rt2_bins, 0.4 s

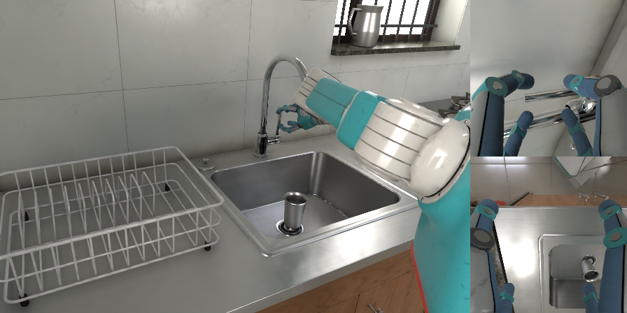R 418 41 417, 0 0 -100, 0 100 0, 126, tips 0 -73 123, 72 0 123, 0 72 123, -72 0 123. L 685 531 305, 44 84 -32, 53 -53 -67, 52, tips 0 30 123, 30 0 123, 0 -35 123, -30 0 123. Camera -468 367 686, 87 25 -42, 30 -95 4

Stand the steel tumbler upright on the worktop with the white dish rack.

0 128 128 128 128 128 128 0 128 128 128 128 128 128 128 128 128 128 128 128 124 121 131 128 128 128 164 128 127 128 127 128 128 128 131 128 129 128 128
